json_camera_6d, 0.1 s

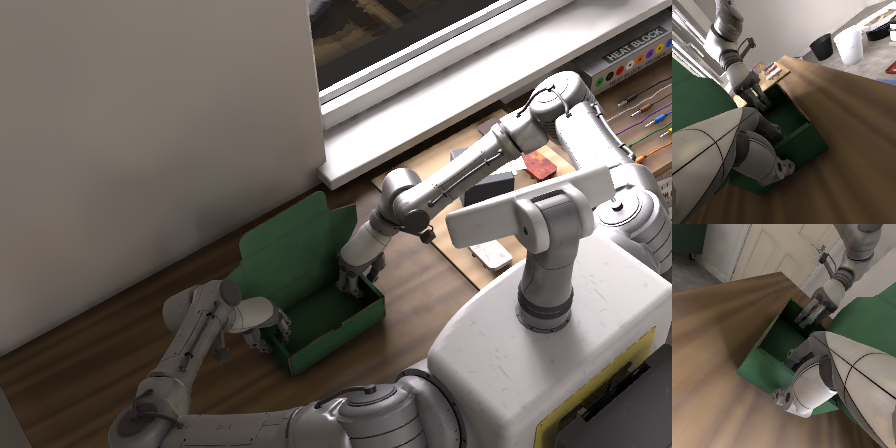R 54 128 1966, 2 63 77, -83 44 -34, 7, tips 17 39 133, 24 61 133, 6 62 133, -11 47 59. L -126 235 1888, 16 62 77, -82 52 -24, 5, tips 17 -44 134, 25 -65 135, 7 -65 134, -11 -47 60. Base. Camera 2383, -8 -65 -75
{"right": {"position": [0.054, 0.128, 1.966], "rotation": [0.556, 0.635, -0.536, -0.831, 0.441, -0.340], "gripper": 0.007, "thumb": [0.017, 0.039, 0.133], "index": [0.024, 0.061, 0.133], "middle": [0.006, 0.062, 0.133], "ring": [-0.011, 0.047, 0.059]}, "left": {"position": [-0.126, 0.235, 1.888], "rotation": [0.549, 0.590, -0.592, -0.820, 0.518, -0.244], "gripper": 0.005, "thumb": [0.017, -0.044, 0.134], "index": [0.025, -0.065, 0.135], "middle": [0.007, -0.065, 0.134], "ring": [-0.011, -0.047, 0.060]}, "base": [0.000, 0.000, 0.000]}

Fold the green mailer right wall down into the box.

{"right": {"position": [0.054, 0.129, 1.966], "rotation": [0.554, 0.621, -0.554, -0.832, 0.424, -0.357], "gripper": 0.005, "thumb": [0.016, 0.039, 0.132], "index": [0.025, 0.067, 0.135], "middle": [0.006, 0.069, 0.134], "ring": [-0.011, 0.046, 0.061]}, "left": {"position": [-0.125, 0.235, 1.888], "rotation": [0.563, 0.582, -0.587, -0.808, 0.537, -0.243], "gripper": 0.000, "thumb": [0.018, -0.048, 0.133], "index": [0.025, -0.063, 0.134], "middle": [0.007, -0.064, 0.134], "ring": [-0.011, -0.046, 0.061]}, "base": [0.000, 0.000, 0.000]}
